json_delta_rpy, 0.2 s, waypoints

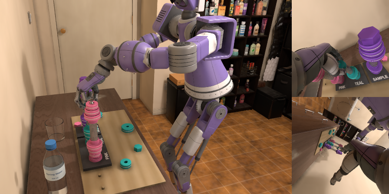R 328 -352 204, 94 30 -15, -30 95 0, 96, tips 15 -12 123, 21 106 124, 4 106 125, -13 107 122. L 579 193 213, -1 0 -100, -98 -19 1, 29, tips 17 -25 125, 23 -68 125, 6 -69 125, -10 -40 60. Base. Camera 666 1133 677, -30 -85 -42, -95 32 3

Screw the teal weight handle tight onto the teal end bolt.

{"right": {"position": {"x": 0.2, "y": -0.1, "z": -0.2}, "thumb": {"thumb_x": 0.0, "thumb_y": 0.1, "thumb_z": 0.0}, "ring": {"ring_x": 0.0, "ring_y": -0.1, "ring_z": 0.0}}, "left": {"position": {"x": -0.2, "y": 0.9, "z": 0.0}, "rotation": {"roll": -0.4, "pitch": -0.2, "yaw": -25.0}, "grip": 0.15, "thumb": {"thumb_x": -2.0, "thumb_y": -15.0, "thumb_z": -4.0}, "index": {"index_x": -0.9, "index_y": 6.0, "index_z": -1.2}, "middle": {"middle_x": 0.1, "middle_y": 8.3, "middle_z": -2.9}, "ring": {"ring_x": 0.0, "ring_y": -1.0, "ring_z": -3.0}}}
